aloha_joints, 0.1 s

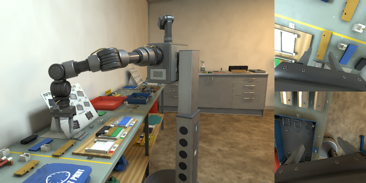R joints 113 65 -128 119 -71 1 9, 410 -443 149, 0 0 -100, -75 -66 0, 110. L joints 95 94 -109 66 -77 6 -6, 253 783 110, 0 0 -100, 93 38 0, 55. Torso joints 829. Base. Camera -527 1340 461, 53 -83 -18, -85 -53 -2
[1.654, 1.640, -1.901, 1.144, -1.342, 0.098, -0.098, 0.50, 1.980, 1.127, -2.235, 2.070, -1.236, 0.012, 0.164, 1.00, 0.829, 0.000, 0.000, 0.000]

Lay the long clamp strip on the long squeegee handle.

[1.654, 1.638, -1.902, 1.144, -1.342, 0.098, -0.097, 0.50, 1.979, 1.127, -2.235, 2.069, -1.235, 0.012, 0.163, 1.00, 0.829, 0.000, 0.000, 0.000]
